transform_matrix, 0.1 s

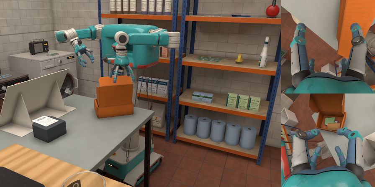R 452 7 1104, -4 67 -74, 26 -71 -66, 61, tips 0 -37 123, 37 0 123, 0 38 123, -38 0 123. L 506 321 1066, 0 0 -100, 13 -99 0, 126, tips 0 73 123, 73 0 123, 0 -73 123, -73 0 123. Base. Camera 1484 1112 1424, -78 -53 -34, -57 82 2
right matrix: 0.964 0.264 -0.039 0.452 0.221 -0.707 0.672 0.007 0.150 -0.656 -0.740 1.104; gripper: 0.061; thumb: 0.000 -0.037 0.123; index: 0.037 0.000 0.123; middle: 0.000 0.038 0.123; ring: -0.038 0.000 0.123
left matrix: 0.991 0.131 -0.004 0.506 0.131 -0.991 -0.004 0.321 -0.004 0.004 -1.000 1.066; gripper: 0.126; thumb: 0.000 0.073 0.123; index: 0.073 0.000 0.123; middle: 0.000 -0.073 0.123; ring: -0.073 0.000 0.123
base: 0.000 0.000 0.000

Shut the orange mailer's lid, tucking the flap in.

right matrix: 0.964 0.264 -0.039 0.452 0.221 -0.707 0.672 0.007 0.150 -0.656 -0.739 1.104; gripper: 0.062; thumb: 0.000 -0.038 0.123; index: 0.038 0.000 0.123; middle: 0.000 0.039 0.123; ring: -0.038 0.000 0.124
left matrix: 0.991 0.131 0.000 0.507 0.131 -0.991 -0.002 0.321 0.000 0.002 -1.000 1.038
